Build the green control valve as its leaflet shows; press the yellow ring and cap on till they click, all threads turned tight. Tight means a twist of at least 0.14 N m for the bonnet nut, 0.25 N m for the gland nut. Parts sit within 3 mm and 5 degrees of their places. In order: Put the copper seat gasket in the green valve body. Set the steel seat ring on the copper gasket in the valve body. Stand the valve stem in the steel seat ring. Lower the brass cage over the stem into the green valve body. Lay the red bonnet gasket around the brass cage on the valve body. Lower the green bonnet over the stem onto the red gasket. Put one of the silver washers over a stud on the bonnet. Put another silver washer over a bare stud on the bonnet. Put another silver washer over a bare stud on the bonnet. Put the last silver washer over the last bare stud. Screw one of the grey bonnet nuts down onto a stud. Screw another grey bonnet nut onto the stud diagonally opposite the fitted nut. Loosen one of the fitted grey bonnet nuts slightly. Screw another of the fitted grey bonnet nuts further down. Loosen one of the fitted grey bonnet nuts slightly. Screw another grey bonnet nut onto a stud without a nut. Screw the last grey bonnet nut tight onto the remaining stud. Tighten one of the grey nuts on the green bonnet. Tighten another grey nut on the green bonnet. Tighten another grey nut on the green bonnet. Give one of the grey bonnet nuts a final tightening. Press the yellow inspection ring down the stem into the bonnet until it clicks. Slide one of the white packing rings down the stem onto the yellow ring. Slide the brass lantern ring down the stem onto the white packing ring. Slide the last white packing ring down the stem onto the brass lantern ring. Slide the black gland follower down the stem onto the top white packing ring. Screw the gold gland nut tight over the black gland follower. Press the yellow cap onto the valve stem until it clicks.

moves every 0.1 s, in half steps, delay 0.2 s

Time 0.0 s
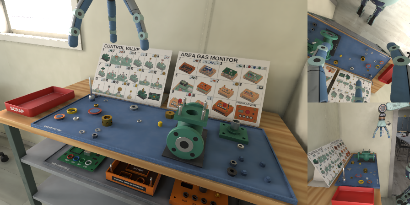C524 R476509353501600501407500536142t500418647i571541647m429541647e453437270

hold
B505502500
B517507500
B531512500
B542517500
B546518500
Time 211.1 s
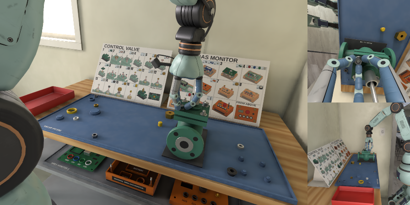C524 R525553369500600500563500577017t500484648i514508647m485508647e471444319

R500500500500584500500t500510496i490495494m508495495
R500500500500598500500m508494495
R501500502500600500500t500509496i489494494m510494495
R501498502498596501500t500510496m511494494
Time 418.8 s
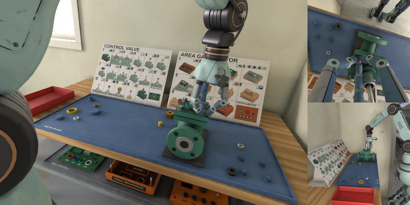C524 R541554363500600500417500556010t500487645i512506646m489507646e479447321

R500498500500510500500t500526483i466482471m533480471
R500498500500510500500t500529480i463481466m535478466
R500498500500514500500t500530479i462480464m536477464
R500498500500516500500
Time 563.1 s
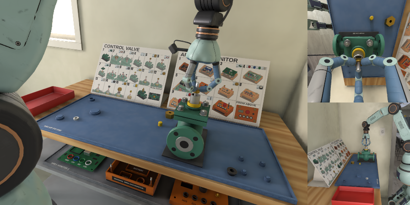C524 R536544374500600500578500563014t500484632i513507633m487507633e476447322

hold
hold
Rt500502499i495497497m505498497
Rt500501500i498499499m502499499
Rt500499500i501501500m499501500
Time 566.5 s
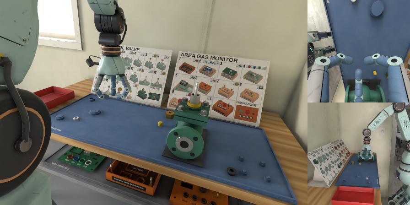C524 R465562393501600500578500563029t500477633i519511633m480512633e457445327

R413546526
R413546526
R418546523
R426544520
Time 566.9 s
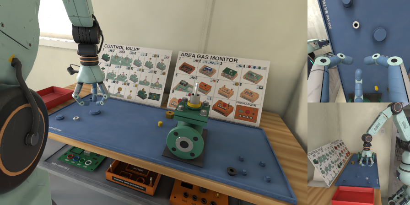C524 R445572399501600500578499563029t500477633i519511633m480512633e451449337

R443538514
R461530511
R483516506
hold
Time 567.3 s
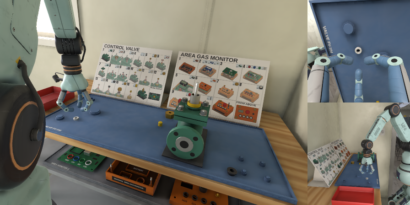C524 R430581403501600500578499563029t500477633i519511633m480512633e444456346

R500500500
hold
R500502500
R501518502
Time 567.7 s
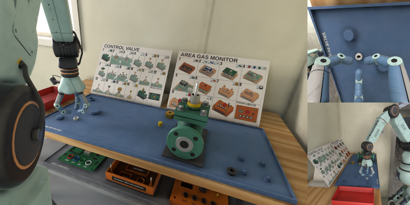C524 R427584404500600500578500563029t500477633i519511633m480512633e443457348

R501534502
R498534501
R500526500
R500514500
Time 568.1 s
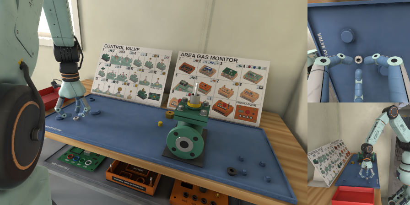C524 R427589404500600500578500563029t500477633i519511633m480512633e443459350

R500504500
hold
Rt500506500i495497500m505497500
hold
Rt500505500m505497500
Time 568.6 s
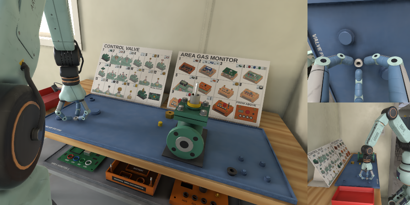C524 R427591404500600500578500563029t500478633i519511633m480511633e442461352

Rt500504500i495497500m505497500
Rt500503500i495497500m505497500
Rt500504500i495497500m505497500
Rt500500499i498499498m502499498
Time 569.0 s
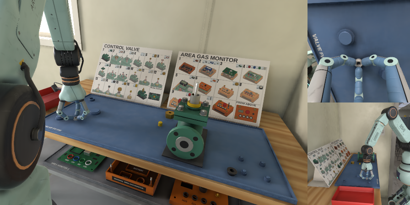C524 R427591404500600500578500563015t500484633i513507633m487508633e442461352

Rt500502497i495498495m505497495
Rt500504496i493497494m507496494
Rm507497495
Ri494497497
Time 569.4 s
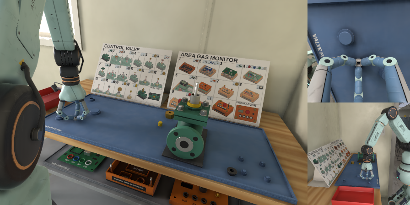C524 R427591404500600500578500563014t500484633i513507633m487507633e442461352

hold
Rt500504498i494497496
R500498500
R500490500
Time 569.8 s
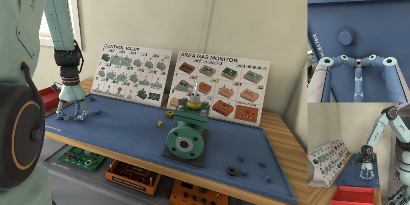C524 R427591404500600500578500563014t500484632i513507633m487507633e442461352

R502478499
R510462498
R524452494
R551448486
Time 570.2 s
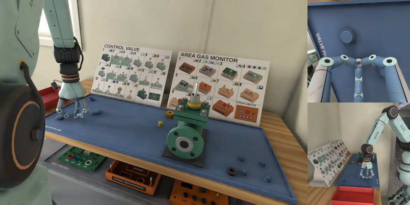C524 R427588404500600500578500563014t500484633i513507633m487507633e442459350

R574450480
R588450476
R592450475
R592452475
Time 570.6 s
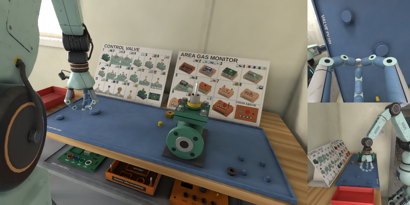C524 R440576400500600501578500563014t500484633i513507633m487507633e448452342

R592454475
R592454476
R592454476
R592456476
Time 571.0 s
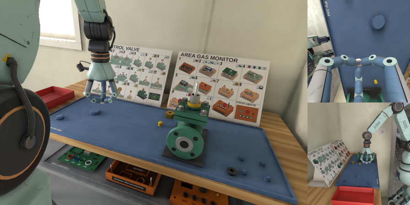C524 R460566395500600501578500563014t500484633i513507633m487507633e456446330

R594454476
R596454475
R592456476
R592456476
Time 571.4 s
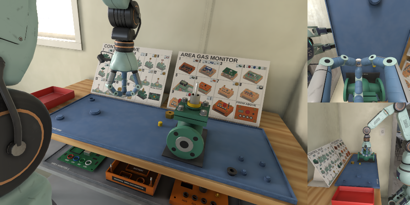C524 R481555389500600501578500563014t500484633i513507633m487507633e460443322

R594454476500500500500
R594456476
R594456476
R595454477
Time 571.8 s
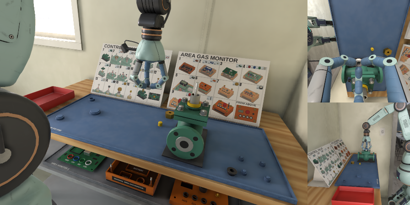C524 R501545383499600501578500563014t500484633i513507633m487507633e462442317

R593456478
R592458476
R588458476
R571466482
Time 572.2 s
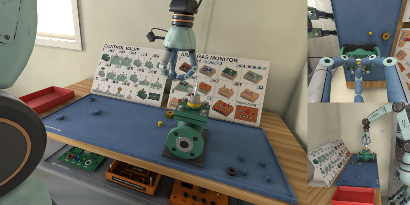C524 R519537379499600501578500563014t500484633i513507633m487507633e466443317

R551476486
R529488491
R510496498
hold
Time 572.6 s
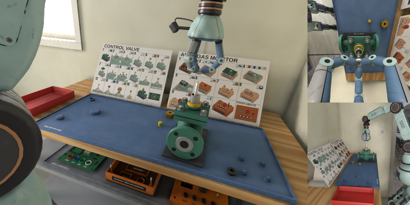C524 R536528374499600501578500563014t500484633i513507633m487507633e472444319

hold
hold
R498516501
R498532501
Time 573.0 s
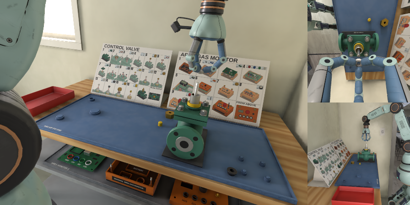C524 R536528374500600500578500563014t500484633i513507633m487507633e473445319

R498532501
R500524500
R500518500
R500516500
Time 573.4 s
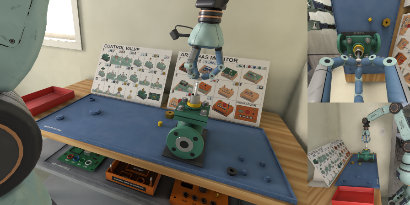C524 R536534374500600500578500563014t500484633i513507633m487507633e473445320

hold
hold
hold
R500520500
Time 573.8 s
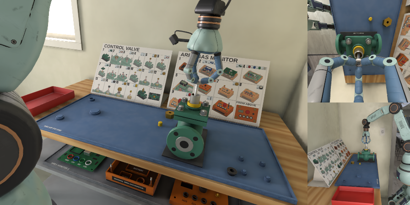C524 R536537374500600500578500563014t500484633i513507633m487507633e474446320

R500538500
R500536500
R500528500
R500522500
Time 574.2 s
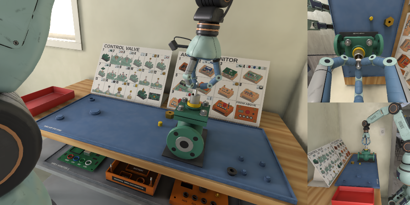C524 R536541374500600500578500563014t500484633i513507633m487507633e475446321

R500518500
hold
hold
R500500500
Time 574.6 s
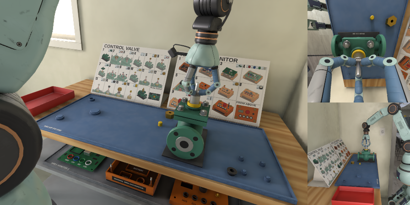C524 R536546374500600500578500563014t500484633i513507633m487507633e476447323

hold
Rt500503498i495498496m505497497
Rt500501499i498499499m502499499
Rt500499500i501501500m499501500
Rt500497500i503502500m497502500
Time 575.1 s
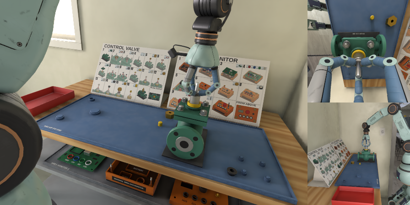C524 R536546374500600500578500563014t500484633i513507633m487507633e476447323

Rt500494500i505503500m495503500
Rt500496500
hold
hold
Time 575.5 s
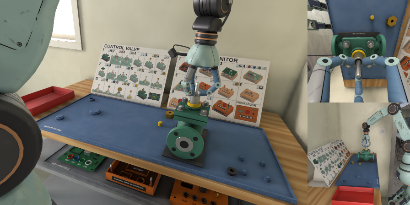C524 R536546374500600500578500563022t500480633i516509633m484509633e476447323

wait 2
R500486500
R500468500t500495500i504503499m496502499
R500446500
R505434496i503502500
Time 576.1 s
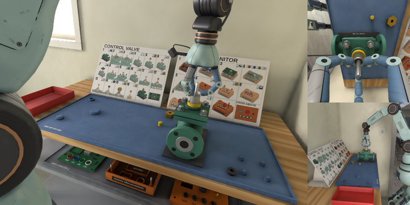C524 R536546374500600500578500563025t500479633i518510633m482510633e476447322

R520452471500504500500t500499500
R538480448500508500500
R548518437500510500500
R549550434498510501500
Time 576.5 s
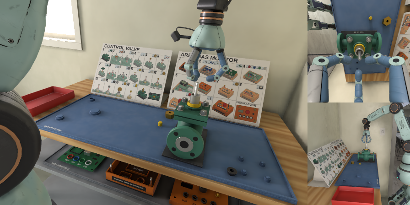C524 R538534372500600501578499562034t500474633i522512633m478512632e474445319

R548566435498510501500
R545570438499510498500
R541576440499510498500
R539580445499508498500
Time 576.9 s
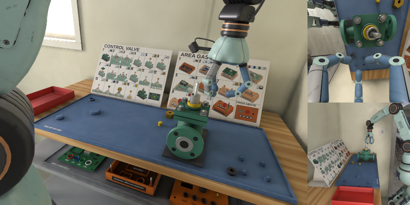C524 R548542357499600500583500556034t500474633i522513633m478512632e479446318

R536586453499508498500
R529590461500508500500
R521592469500508500500
R516590477499506498500
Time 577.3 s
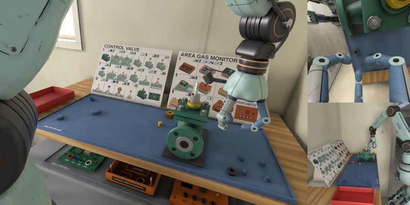C524 R557560345500600500587500550034t500474633i522512633m478512632e489451318

R508574488499504498500
R502552495
R499528498
hold
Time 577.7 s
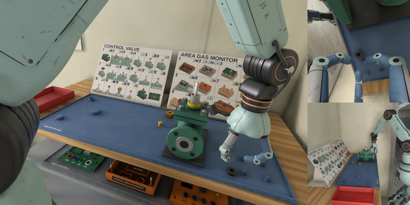C524 R561579340499600500589501546034t500474633i522512633m478512632e500458321

hold
hold
R501518502500502500500
R501536502
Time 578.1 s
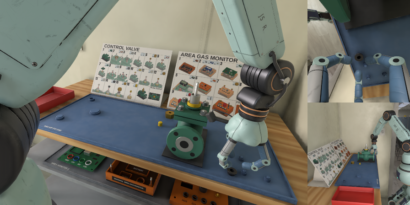C524 R561583340500600500589500546034t500474633i522512633m478512632e502459321

R501536502
R500526500
R500514500
hold
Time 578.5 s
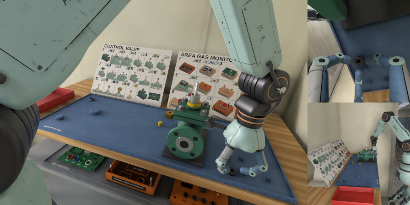C524 R561588340500600500589500545034t500474633i522512633m478512632e505462323

hold
Rt500506500i496497500m504498500
hold
Rt500505500i495497500m504498500
